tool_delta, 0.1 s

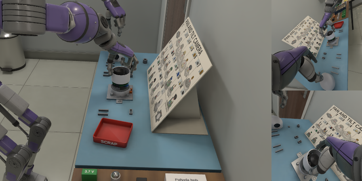R -27 530 937, -1 100 2, 90 0 43, 66, tips 15 6 125, 24 86 126, 6 86 125, -10 43 56. L -70 481 1207, 0 100 0, -70 0 71, 30, tips 15 -15 125, 15 -78 126, 6 -43 74, -10 -40 66. Base. Camera 633, 3 55 83, 100 -6 0

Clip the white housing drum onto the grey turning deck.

R500500503500500500485t501530497i499484499m500485497r500500500 L500500500500500500499t500500500i500500500m500500500r500500500
